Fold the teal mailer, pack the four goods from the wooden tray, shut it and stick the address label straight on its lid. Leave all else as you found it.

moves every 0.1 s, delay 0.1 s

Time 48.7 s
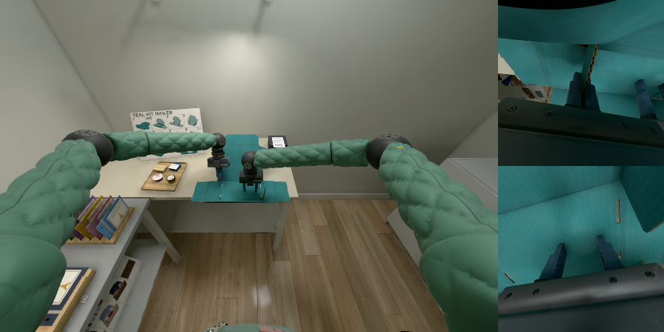C542 R500684401500600500600500499050e608582353 L459676410502589455600495495002e378576349 E500542

L503506494516495503500e491493496
L505506495515492504500
R502505499 L506507495515490505500
L506507495515490504500
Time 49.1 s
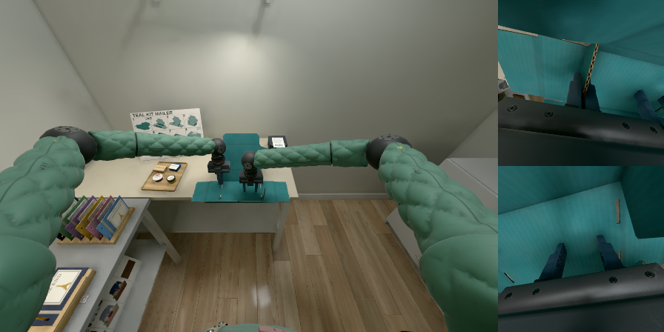C542 R501684401500600500600500500050e608582354 L460679408500598481600501502002e371571346 E500542

L506507496514489504500
L506506497513488503500
L506506497512488502500
L506506498512487502500e508506504
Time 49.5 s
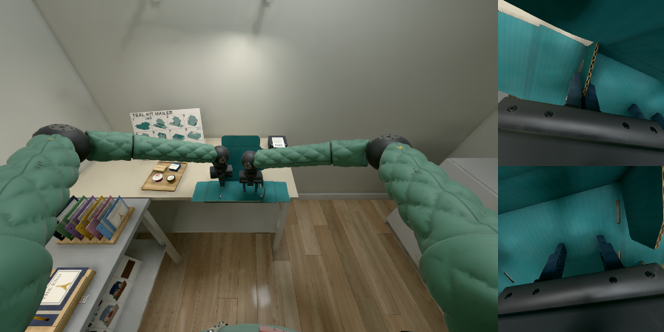C542 R501684401500600500600500500050e608582353 L462681407495600504598505519002e369569345 E500542

L506506498513487502500e510507505
L506506498512488502500e509509504
L504506498507492501500e511509505
R501502498500501500460 L502506498e509508504
